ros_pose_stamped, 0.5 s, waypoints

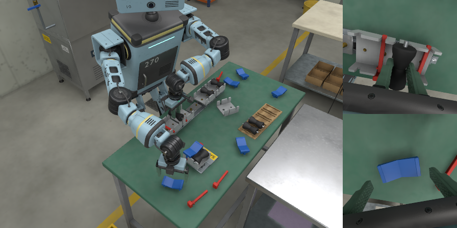R 635 -351 76, 0 0 -100, 82 57 -1, 110. L 372 -110 116, 0 1 -100, 17 -99 -1, 27. Base. Camera 1202 -788 1150, -57 44 -69, 63 77 -3
right_pose: {position: {x: 0.6348, y: -0.3510, z: 0.0763}, orientation: {x: -0.463, y: -0.886, z: 0.003, w: 0.001}}
right_gripper: {position: 0.1100}
left_pose: {position: {x: 0.3722, y: -0.1102, z: 0.1155}, orientation: {x: -0.996, y: -0.084, z: -0.002, w: 0.004}}
left_gripper: {position: 0.0270}
base: {forward: 0.0000, left: 0.0000, turn_left: 0.000}

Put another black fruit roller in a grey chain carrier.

right_pose: {position: {x: 0.6349, y: -0.3506, z: 0.0766}, orientation: {x: -0.463, y: -0.886, z: 0.003, w: 0.001}}
left_pose: {position: {x: 0.3631, y: -0.1239, z: 0.1066}, orientation: {x: -0.997, y: -0.083, z: -0.002, w: 0.002}}
left_gripper: {position: 0.0211}
base: {forward: 0.0001, left: 0.0000, turn_left: 0.000}
